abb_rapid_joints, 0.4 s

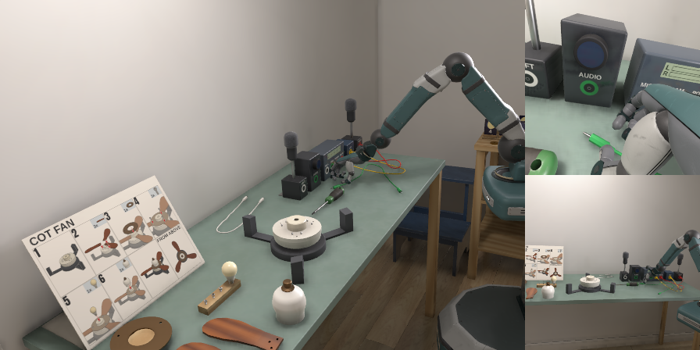R joints 5 30 112 -7 43, 671 -14 18, 31 39 -87, 79 -61 0, 15, tips 17 26 106, 17 68 108, 6 44 74. Torso joints 484. Base. Camera 463 1680 746, 27 -89 -37, -96 -25 -10
MoveAbsJ [4.6,29.5,111.6,-7.4,43.4], vmax, fine, tool0;
g_MoveTo 15.0;
Set_thumb [17.2,25.7,106.1];
Set_index [17.3,67.9,107.5];
Set_middle [6.1,43.5,74.0];
Set_torso [484.0];
Set_base [0.0,0.0,0.0];

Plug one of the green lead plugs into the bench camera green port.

MoveAbsJ [4.0,32.8,110.8,-9.8,43.7], vmax, fine, tool0;
g_MoveTo 15.2;
Set_thumb [16.9,25.3,106.3];
Set_index [17.2,67.7,107.5];
Set_middle [6.1,43.6,74.1];
Set_base [-0.1,0.0,0.0];
